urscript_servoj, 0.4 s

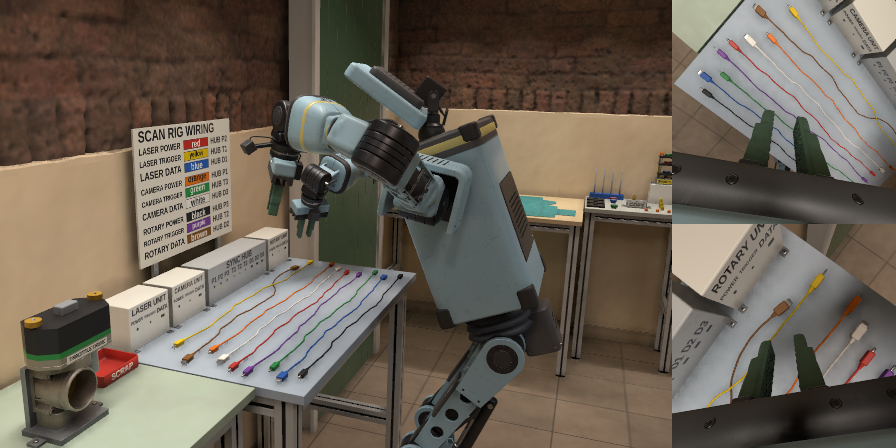R joints 111 31 -93 106 -115 98 -65, 527 -167 960, 31 -28 -91, -66 -75 0, 22. L joints 33 113 13 125 -64 83 -111, 364 383 1160, 25 -3 -97, 50 -85 16, 22. Torso joints 442. Base. Camera -267 1656 1454, 34 -91 -23, -93 -35 1
servoj([1.9330, 0.5387, -1.6208, 1.8453, -2.0031, 1.7083, -1.1311]) # right
rq_move(204) # right
servoj([0.5813, 1.9759, 0.2268, 2.1896, -1.1243, 1.4402, -1.9392]) # left
rq_move(204) # left
set_torso([0.442])
set_base([0.000, 0.000, 0.0000])

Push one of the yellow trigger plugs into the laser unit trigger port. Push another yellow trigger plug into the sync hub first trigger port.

servoj([0.8197, 1.8128, -0.1031, 2.1337, -1.3233, 1.4583, -1.8796]) # left
set_base([0.000, 0.000, -0.0001])
